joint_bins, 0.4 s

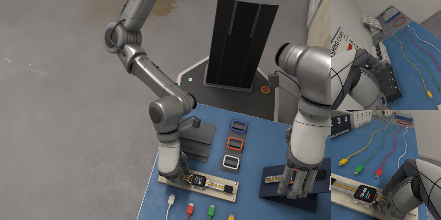R joints 21 31 -40 105 16 -61 69, 638 -139 27, 6 40 -91, 99 -15 0, 7, tips 16 34 134, 17 64 135, 7 49 67, -11 46 60. L joints 62 20 -28 104 28 -116 50, 691 79 371, 0 0 -100, -100 0 0, 104, tips 9 10 133, 25 -112 135, 6 -113 135, -11 -113 131. Torso joints 753. Camera 1021 -121 1155, -47 -9 -88, -17 99 -1

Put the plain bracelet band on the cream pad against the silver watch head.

124 127 128 130 118 132 129 0 128 128 128 128 128 128 128 128 128 128 128 128 128 128 128 128 128 128 128 255 128 128 128 128 128 128 128 128 128 128 128 128 128
